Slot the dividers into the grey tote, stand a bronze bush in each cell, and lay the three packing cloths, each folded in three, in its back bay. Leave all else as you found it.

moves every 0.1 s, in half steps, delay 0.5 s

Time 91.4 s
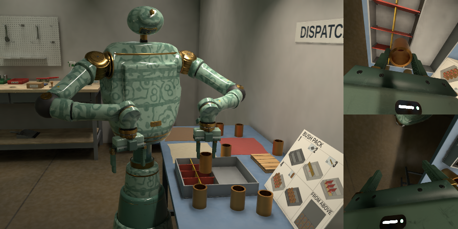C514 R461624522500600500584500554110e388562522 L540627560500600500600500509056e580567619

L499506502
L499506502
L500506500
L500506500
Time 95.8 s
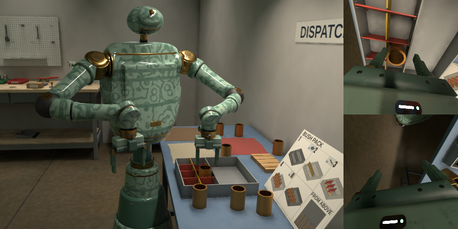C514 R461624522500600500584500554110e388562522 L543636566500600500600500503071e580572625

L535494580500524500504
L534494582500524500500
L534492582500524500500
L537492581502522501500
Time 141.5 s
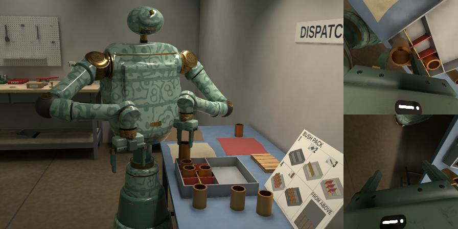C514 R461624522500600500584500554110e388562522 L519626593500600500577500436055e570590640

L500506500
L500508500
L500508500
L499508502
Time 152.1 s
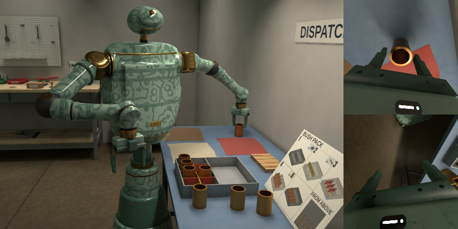C514 R461624522500600500584500554110e388562522 L615643738500600500577500436072e561545718

L500498500500500500490
L500498500500500500490
L500498500500500500490
hold
hold
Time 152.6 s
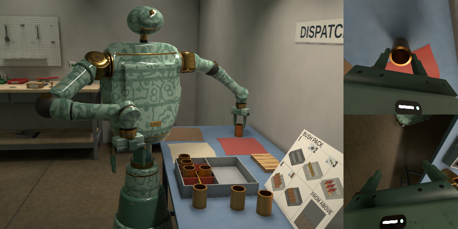C514 R461623522500600500584500554110e388562522 L615643738500600500577500436056e561545718

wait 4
L501498498
hold
hold
L501490498
L501480498e489488507
L498464499e484482514
L497452501
L497436501
L498430499
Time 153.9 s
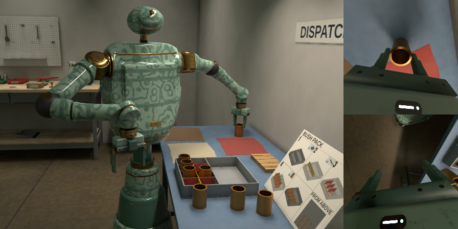C514 R461623522500600500584500554110e388562522 L615643738499600500577500436056e561545718

L499430497
L497434493
L493442484
L492454471
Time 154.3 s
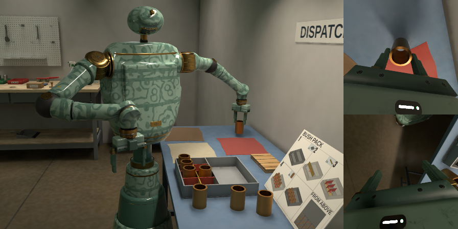C514 R461623522500600500584500554110e388562522 L616636737500600500577500436056e559541720

L489468453
L486482438e497462498
L483490429e503464495
L480494422e504468493
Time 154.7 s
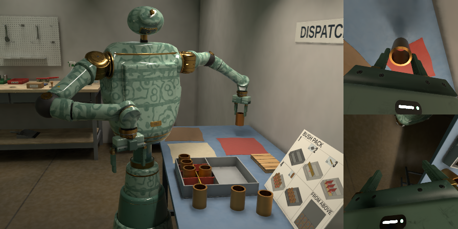C514 R461623522500600500584500554110e388562522 L615622737500600500577500436056e555531722

L480496422
L480496422
L480496422
L481496420
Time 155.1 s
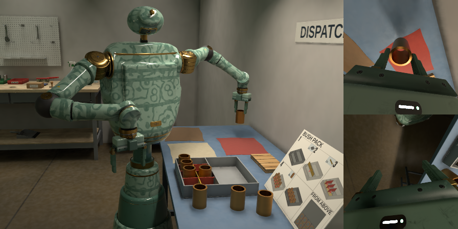C514 R461623522500600500584500554110e389562522 L613617726500600501577500436056e553523723

L481496420
L481496420
L481496420
L480494422
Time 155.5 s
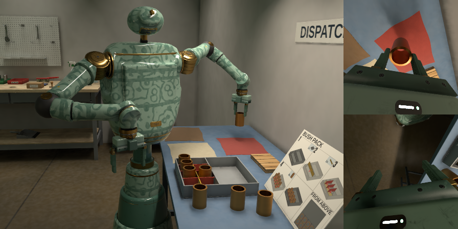C514 R461623522500600500584500554110e388562522 L609617710500600501577500436056e554517721

L480494422e522504487
L480496422
L480496422
L477496423
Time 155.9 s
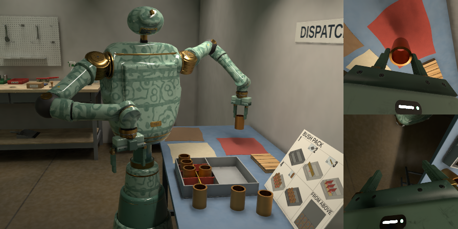C514 R461623522500600500584500554110e388562522 L605617693500600501577500436056e558513719

L477494423
L475496422
L474496423
L474496423
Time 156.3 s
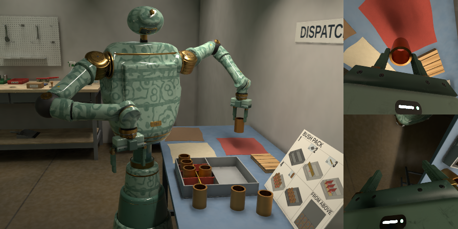C514 R461623522500600500584500554110e388562522 L601617676500600501577500436056e563514715

L477496423e533532476
L477496423
L475494422
L474494423
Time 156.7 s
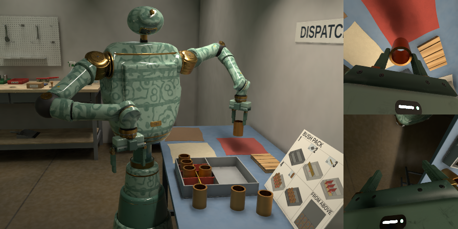C514 R461623522500600500584500554110e389562522 L596617660500600501577500436056e570516710

L474496423
L473496425
L468496429
L461494437
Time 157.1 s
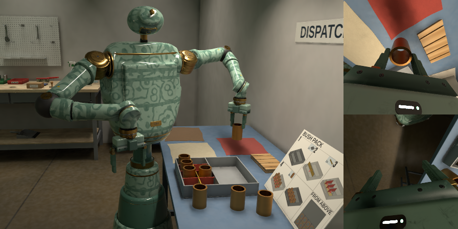C514 R461623522500600500584500554110e388562522 L591617644500600501577500436056e578523704

L450494444
L441494450
L436496456
L431496460499502502500
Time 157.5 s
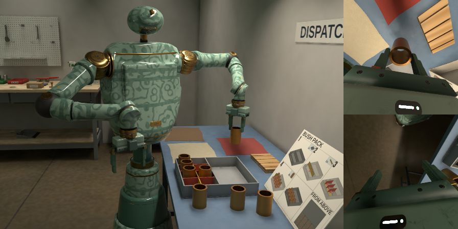C514 R461623522500600500584500554110e389562522 L586617628500600501577500436056e585531694

L428496461
L428496461
L428494461e511536429
L430494462e508532423
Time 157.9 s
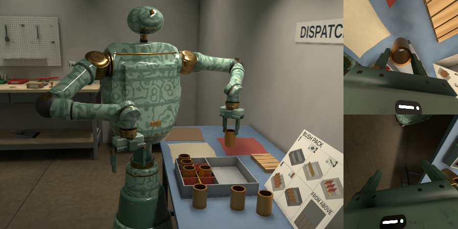C514 R461623522500600500584500554110e389562522 L575617616501600500577500436056e591539684

L430496462e502532419
L429496463e496532415
L432498465
L442502469
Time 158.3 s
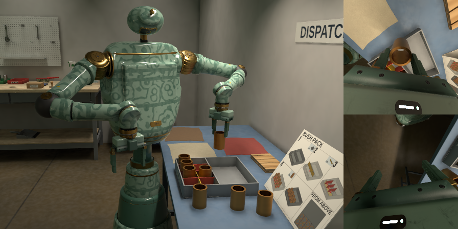C514 R461623522500600500584500554110e389562522 L560617608500600500576500436056e593547672

L455512475
L468520483
L482524491
L492524498
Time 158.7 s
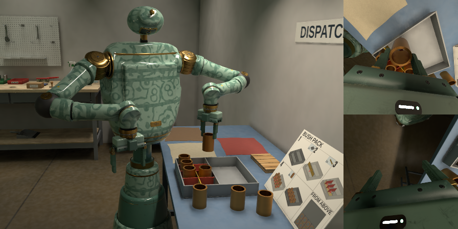C514 R461623522500600500584500554110e388562522 L546617600500600500576500436056e594555655

L498518503
L499510502
hold
L500498500
